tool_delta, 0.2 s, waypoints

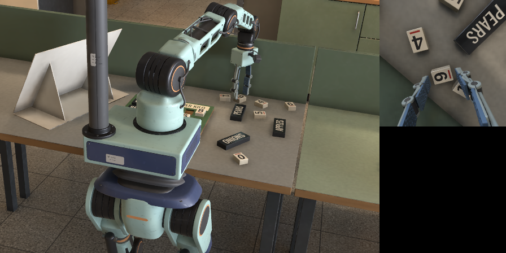R 250 808 1952, 0 100 1, -70 0 -71, 58. Base. Camera 850, 3 45 89, 100 -6 0

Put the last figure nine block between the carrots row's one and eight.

R500500510500500500500
